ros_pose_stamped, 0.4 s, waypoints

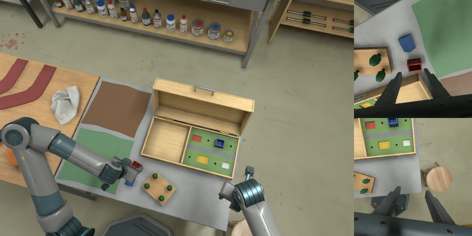R 488 -281 248, 0 0 -100, 0 -100 0, 70. L 445 165 82, 37 -2 -93, 4 100 0, 61. Base. Camera 305 -140 1265, 35 19 -92, 48 -88 0
right_pose: {position: {x: 0.4879, y: -0.2808, z: 0.2478}, orientation: {x: -1.000, y: 0.000, z: -0.001, w: 0.001}}
right_gripper: {position: 0.0700}
left_pose: {position: {x: 0.4447, y: 0.1649, z: 0.0824}, orientation: {x: 0.021, y: 0.982, z: -0.006, w: 0.187}}
left_gripper: {position: 0.0614}
base: {forward: 0.0000, left: 0.0000, turn_left: 0.000}

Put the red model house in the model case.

right_pose: {position: {x: 0.4883, y: -0.2808, z: 0.2476}, orientation: {x: -1.000, y: 0.000, z: -0.001, w: 0.001}}
left_pose: {position: {x: 0.4541, y: 0.1723, z: 0.0306}, orientation: {x: 0.024, y: 0.996, z: -0.002, w: 0.087}}
